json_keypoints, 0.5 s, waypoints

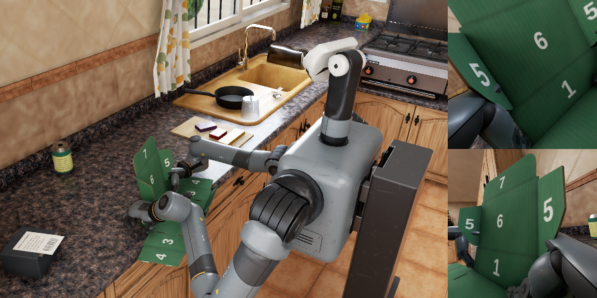R 619 -72 931, -28 81 -51, 73 53 44, 51, tips 19 16 123, 27 83 124, 6 83 125, -16 83 121. L 575 77 929, 25 -13 -96, -97 -7 -24, 28, tips 11 -23 123, 25 -64 124, 6 -71 124, -15 -71 121. Base. Camera -199 928 1866, 43 -75 -50, -86 -52 4
{"right": {"points": [652.9, -170.2, 991.9, 593.6, -91.0, 915.3, 644.9, -53.9, 946.6], "thumb": [19.0, 16.0, 123.4], "index": [26.9, 83.0, 124.4], "middle": [5.6, 83.2, 124.6], "ring": [-15.8, 83.3, 120.8]}, "left": {"points": [544.3, 92.8, 1044.4, 551.2, 75.6, 923.4, 597.9, 79.0, 935.2], "thumb": [10.7, -22.6, 123.0], "index": [25.1, -64.2, 123.8], "middle": [5.6, -70.5, 124.4], "ring": [-14.7, -71.2, 121.3]}, "base": [0.0, 0.0, 0.000]}

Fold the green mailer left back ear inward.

{"right": {"points": [654.8, -169.8, 989.8, 591.5, -93.5, 910.8, 650.8, -50.6, 946.9], "thumb": [4.3, 4.7, 122.1], "index": [27.2, 83.4, 124.5], "middle": [5.6, 83.0, 124.6], "ring": [-15.5, 83.5, 120.8]}, "left": {"points": [544.8, 93.5, 1042.1, 551.4, 76.4, 921.1, 598.1, 79.7, 932.8], "thumb": [21.8, -24.6, 124.0], "index": [25.3, -68.8, 124.8], "middle": [5.6, -69.5, 124.4], "ring": [-14.7, -70.2, 121.3]}, "base": [-0.2, 0.0, -0.002]}
